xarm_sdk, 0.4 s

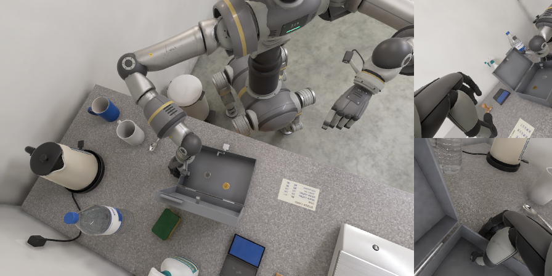R 441 -538 930, 43 0 -90, -54 -81 -25, 30, tips 12 18 105, 18 60 105, 3 61 105, -10 59 101, -23 63 92. L 542 -86 1202, 18 -38 -91, -40 81 -42, 22, tips 14 -15 90, 13 -64 92, 5 -36 62, -8 -34 56, -18 -33 50. Camera 710 -380 1861, -37 -2 -93, 36 92 -16
right.set_servo_cartesian([440.5, -538.0, 930.4, -164.4, -20.1, -39.2])
right.set_gripper_position(313)
right.move_thumb(12.5, 18.3, 104.5)
right.move_index(17.6, 60.5, 105.4)
right.move_middle(3.5, 60.6, 105.4)
right.move_ring(-9.8, 59.1, 101.2)
right.move_little(-23.0, 62.5, 91.7)
left.set_servo_cartesian([542.3, -86.4, 1202.0, -154.9, -0.1, -154.1])
left.set_gripper_position(235)
left.move_thumb(13.6, -15.2, 90.3)
left.move_index(13.4, -63.6, 91.6)
left.move_middle(5.0, -36.4, 62.4)
left.move_ring(-8.4, -33.5, 55.6)
left.move_little(-18.2, -32.6, 50.3)

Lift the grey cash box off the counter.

right.set_servo_cartesian([441.1, -537.1, 927.5, -164.1, -20.1, -39.2])
right.set_gripper_position(153)
right.move_thumb(12.6, 25.9, 104.5)
right.move_index(17.6, 52.0, 105.5)
right.move_middle(3.5, 51.8, 105.5)
right.move_ring(-10.6, 53.8, 102.2)
right.move_little(-23.1, 54.5, 91.7)
left.set_servo_cartesian([542.7, -86.9, 1201.9, -154.9, -0.1, -154.1])
left.set_gripper_position(236)
left.move_thumb(13.6, -15.0, 90.3)
left.move_index(13.2, -63.8, 91.7)
left.move_middle(5.0, -36.4, 62.5)
left.move_ring(-8.4, -33.6, 54.9)
left.move_little(-18.0, -32.6, 50.4)
